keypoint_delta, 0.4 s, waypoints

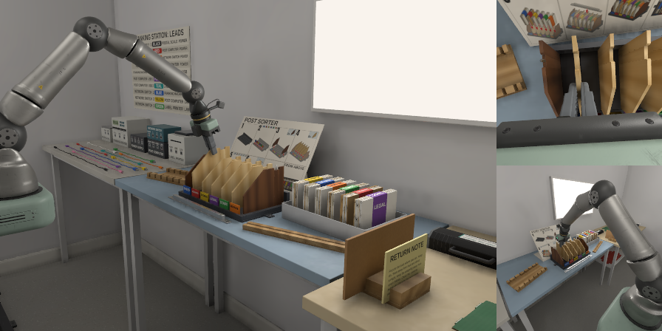R -129 270 1511, 26 94 21, 64 0 -77, 5. Base. Camera 1238, 0 21 98, 100 0 0

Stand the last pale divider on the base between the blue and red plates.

R501503501503500496497500504 B500500500
